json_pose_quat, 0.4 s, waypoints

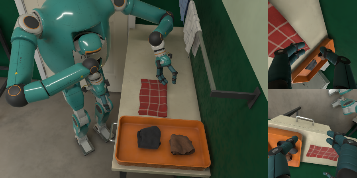R 371 -72 891, 16 19 -97, -89 45 -6, 80, tips 0 -49 146, 12 47 147, -12 48 147. L 474 254 921, 58 0 -81, 80 18 57, 40, tips 0 29 145, 12 -28 146, -12 -28 147. Base. Camera 1002 -461 1760, -51 46 -72, 63 78 4
{"right": {"position": [0.371, -0.072, 0.891], "rotation": [0.119, -0.521, 0.844, 0.040], "gripper": 0.080, "thumb": [0.000, -0.049, 0.146], "index": [0.012, 0.047, 0.147], "middle": [-0.012, 0.048, 0.147]}, "left": {"position": [0.474, 0.254, 0.921], "rotation": [0.236, 0.611, 0.730, 0.195], "gripper": 0.040, "thumb": [0.000, 0.029, 0.145], "index": [0.012, -0.028, 0.146], "middle": [-0.012, -0.028, 0.147]}, "base": [0.000, 0.000, 0.000]}

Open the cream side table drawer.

{"right": {"position": [0.383, -0.055, 0.753], "rotation": [0.119, -0.518, 0.846, 0.040], "index": [0.012, 0.048, 0.147]}}
